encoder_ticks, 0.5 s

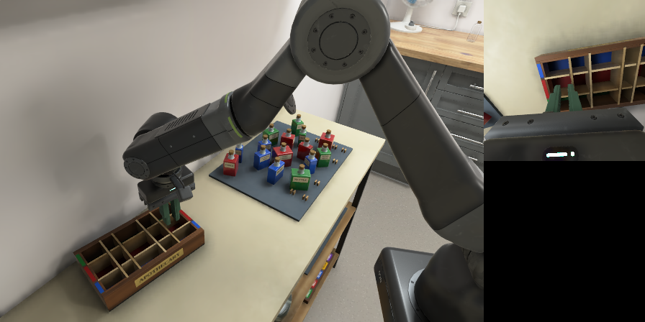R joints 3 54 69 -1 56 -143, 655 -102 80, 2 -1 -100, 65 76 0, 13. Torso joints 470. Base. Camera 432 375 638, 10 -79 -61, -99 -16 4
2087,2664,2832,2042,2683,424,13,470,0,0,2048

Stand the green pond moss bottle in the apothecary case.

2186,2579,2941,2055,2671,722,30,470,0,0,2048
